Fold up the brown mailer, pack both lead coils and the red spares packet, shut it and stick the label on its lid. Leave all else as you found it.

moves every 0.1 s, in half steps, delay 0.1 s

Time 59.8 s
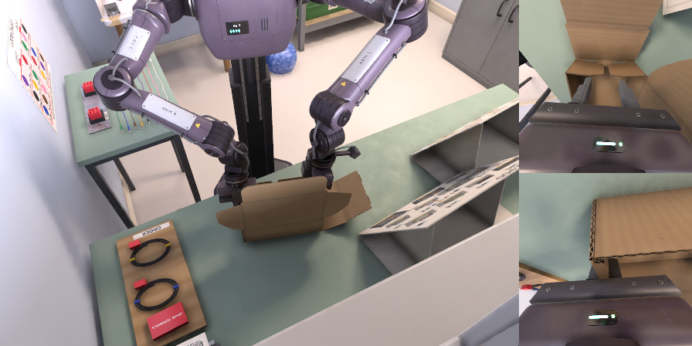C551 R476726385505588453599500512009e403634432 L529705398490599495511496401050e582607451

L529470512501484506460
L533476515501470510460
L538480519501464510500
L538484519501464510500
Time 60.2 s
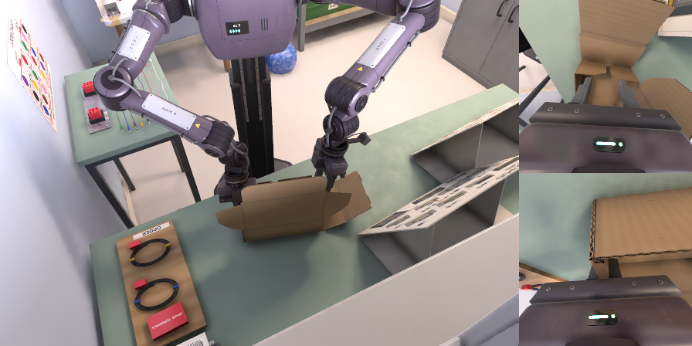C551 R476726385505588453599500512009e403634432 L536700401485599492530497405036e592606459

L538488519501464512464
L538490519501464512500
L540490517501464512500
L541492514501464512500
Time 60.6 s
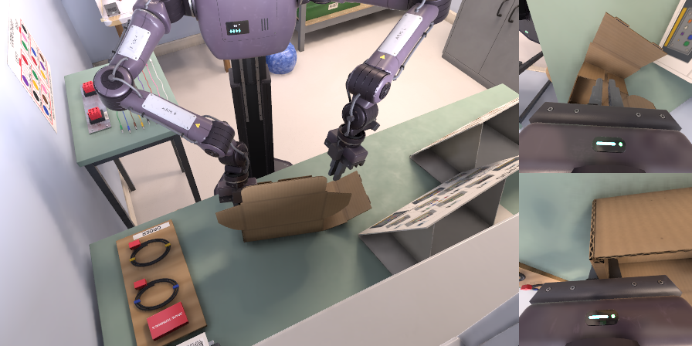C551 R476726385505588453599500511009e403634432 L544698405479597487556501417000e601607470

L543494510499464510500e530502548
L543494508499464510500
L543496506501464512500
L545498504501464512500
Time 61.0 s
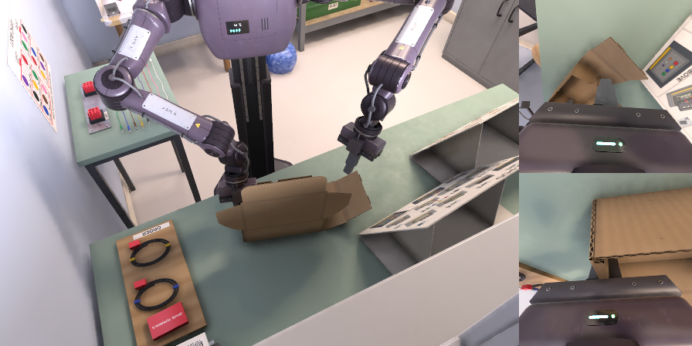C551 R476726385505588453599500511009e403634432 L556696407474595480578508439000e608609481

L544500502501464510500
L542502500501464510500
L542506498499464512500
L540512497499462512500
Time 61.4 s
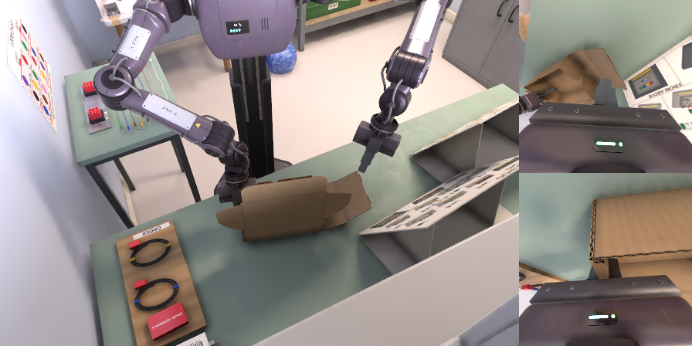C551 R476726385505588453599500511009e403634432 L564697407473593473590515459000e612611491

L534522499501462510500
L526532498501464510500
L516540499499464512500
L506542499499464512500
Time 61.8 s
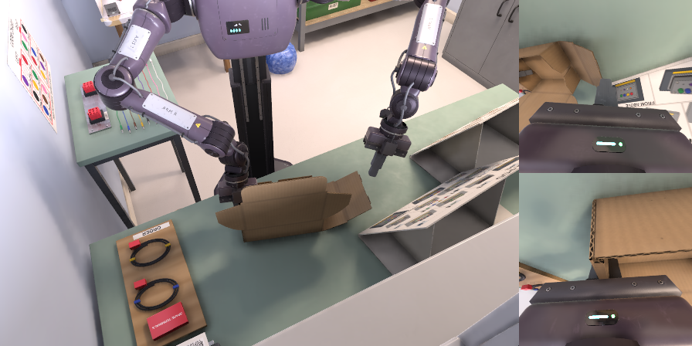C551 R476726385505588453599500511009e403634432 L571704407474590466596523487000e613614496

L498544500501464510500
L494544499501466510500
L492544499499474508500e497510490
L494540501498486504500
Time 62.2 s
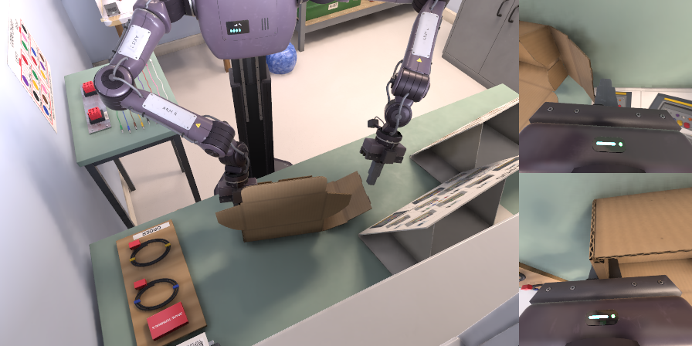C551 R476726385505588453599500511009e403634432 L570714407476588460595530511000e613617495

L496522498500494502500
L496508500
L498500500
hold
hold
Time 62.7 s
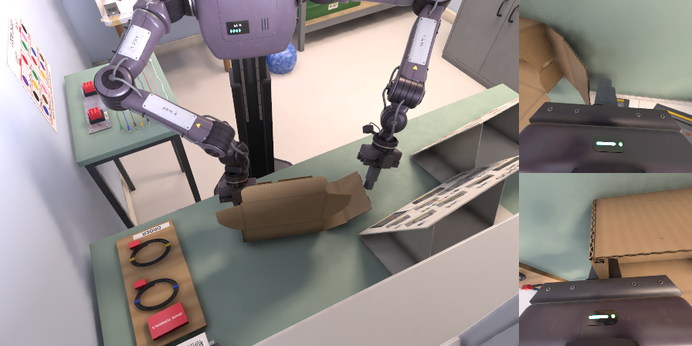C551 R476726385505588453599500511009e403634432 L570717406476588459594531513000e612617494

hold
L498500500
L496500500
hold
L498498500
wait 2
L480502496494498505500
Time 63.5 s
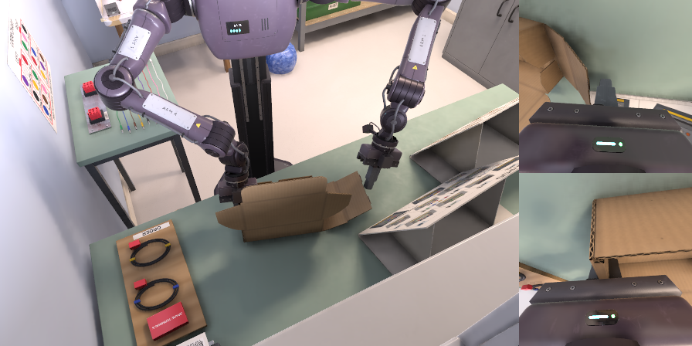C551 R476726385505588453599500511009e403634432 L570717407476588459594531513000e612617494

L463500489491498511540
L471484486487496517540
L485466483486496521540
L470454480488496519540
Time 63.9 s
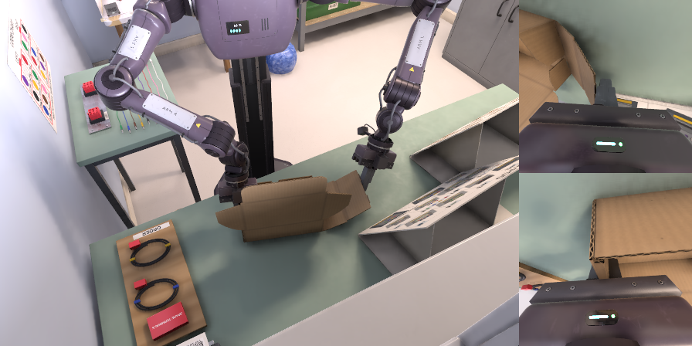C551 R476726385505588453599500511009e403634432 L564715404469582452590541513000e613618497

L442446477493498517540
L424454474497498512540
L420466475497500508500
L424484478499500506500e486504455
